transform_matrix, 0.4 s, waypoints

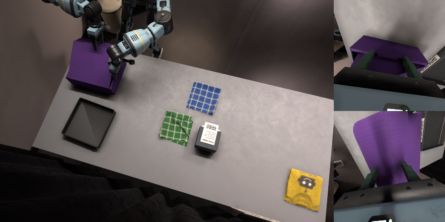R 547 7 984, 41 0 -91, 91 1 41, 67. L 642 137 907, 0 -20 -98, 100 -1 0, 79. Base. Camera 1167 643 2142, -28 -12 -95, -28 96 -4
right matrix: -0.009 0.911 0.412 0.547 1.000 0.008 0.004 0.007 0.000 0.412 -0.911 0.984; gripper: 0.067
left matrix: 0.007 1.000 -0.002 0.642 0.980 -0.007 -0.197 0.137 -0.197 0.000 -0.980 0.907; gripper: 0.079
base: 0.000 0.000 0.000

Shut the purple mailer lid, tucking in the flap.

right matrix: -0.009 0.910 0.414 0.548 1.000 0.008 0.004 0.007 0.000 0.414 -0.910 0.983
left matrix: -0.003 1.000 -0.008 0.642 0.980 0.002 -0.197 0.137 -0.197 -0.009 -0.980 0.903
